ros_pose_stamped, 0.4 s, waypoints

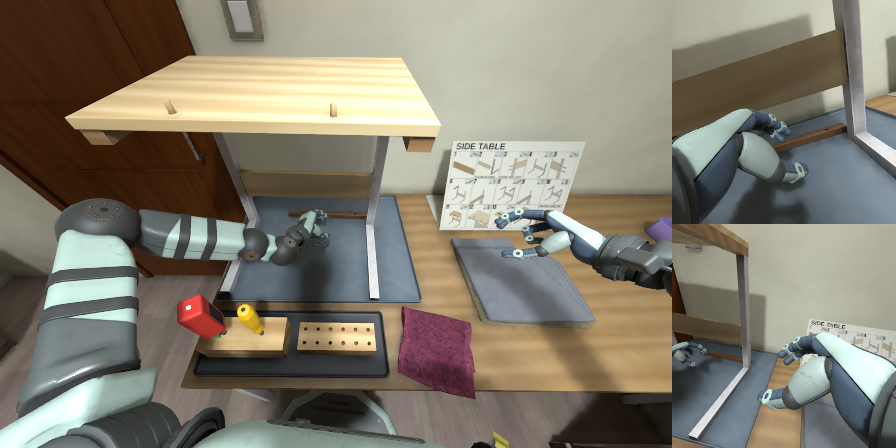R 415 -277 301, 21 70 -68, 98 -11 19, 50, tips 13 8 105, 20 71 105, 5 70 105, -9 34 56. L 582 83 103, 43 -51 -75, -90 -27 -33, 42, tips 12 -12 105, 20 -66 106, 5 -66 105, -8 -34 55. Base. Head 6 48. Camera 132 6 620, 67 7 -74, 10 -100 0
right_pose: {position: {x: 0.4152, y: -0.2765, z: 0.3007}, orientation: {x: -0.658, y: -0.638, z: -0.348, w: 0.195}}
right_gripper: {position: 0.0498}
right_thumb: {thumb_x: 0.0126, thumb_y: 0.0080, thumb_z: 0.1045}
right_index: {index_x: 0.0197, index_y: 0.0706, index_z: 0.1048}
right_middle: {middle_x: 0.0049, middle_y: 0.0701, middle_z: 0.1054}
right_ring: {ring_x: -0.0085, ring_y: 0.0336, ring_z: 0.0560}
left_pose: {position: {x: 0.5820, y: 0.0835, z: 0.1031}, orientation: {x: 0.716, y: -0.602, z: 0.350, w: 0.061}}
left_gripper: {position: 0.0418}
left_thumb: {thumb_x: 0.0124, thumb_y: -0.0119, thumb_z: 0.1048}
left_index: {index_x: 0.0199, index_y: -0.0664, index_z: 0.1056}
left_middle: {middle_x: 0.0050, middle_y: -0.0662, middle_z: 0.1050}
left_ring: {ring_x: -0.0085, ring_y: -0.0336, ring_z: 0.0553}
base: {forward: 0.0000, left: 0.0000, turn_left: 0.000}
head: {pan: 0.097, tilt: 0.835}

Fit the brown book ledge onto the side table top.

right_pose: {position: {x: 0.4153, y: -0.2763, z: 0.3007}, orientation: {x: -0.658, y: -0.639, z: -0.347, w: 0.195}}
right_gripper: {position: 0.0493}
right_thumb: {thumb_x: 0.0129, thumb_y: 0.0086, thumb_z: 0.1047}
right_index: {index_x: 0.0196, index_y: 0.0706, index_z: 0.1048}
right_middle: {middle_x: 0.0049, middle_y: 0.0703, middle_z: 0.1055}
right_ring: {ring_x: -0.0085, ring_y: 0.0336, ring_z: 0.0562}
left_pose: {position: {x: 0.6479, y: 0.1225, z: 0.0463}, orientation: {x: 0.720, y: -0.570, z: 0.393, w: 0.045}}
left_gripper: {position: 0.0422}
left_middle: {middle_x: 0.0056, middle_y: -0.0658, middle_z: 0.1050}
left_ring: {ring_x: -0.0085, ring_y: -0.0336, ring_z: 0.0552}
base: {forward: 0.0000, left: -0.0001, turn_left: 0.000}
